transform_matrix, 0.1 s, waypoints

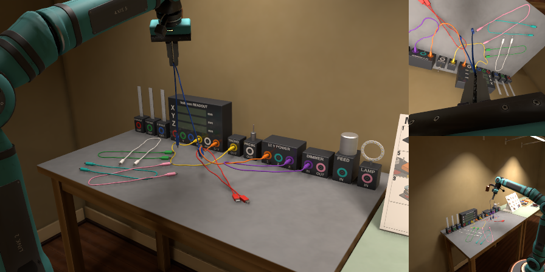R 558 217 393, 19 28 -94, -84 54 0, 3. Camera 23 -783 561, 50 80 -34, 84 -54 -3
matrix: -0.509 -0.840 0.188 0.558 -0.790 0.543 0.285 0.217 -0.342 -0.004 -0.940 0.393; gripper: 0.003

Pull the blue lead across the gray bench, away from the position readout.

matrix: -0.235 -0.969 0.079 0.553 -0.910 0.248 0.331 0.211 -0.341 0.006 -0.940 0.392; gripper: 0.000
